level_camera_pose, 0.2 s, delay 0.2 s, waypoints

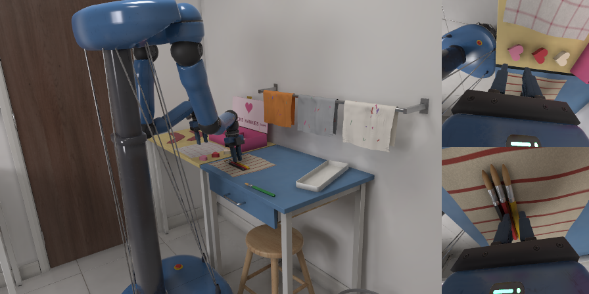R 44 609 1794, 10 98 -18, 85 0 52, 20. L -140 529 1899, 8 100 4, 85 -9 52, 33. Base. Camera 1431, -2 29 96, 100 7 0
R511652699510598482585500552020 L465632725508600504585491552033 B500500500

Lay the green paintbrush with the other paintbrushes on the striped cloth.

R511651699510598482585500552020 L465632725508600504585491552032
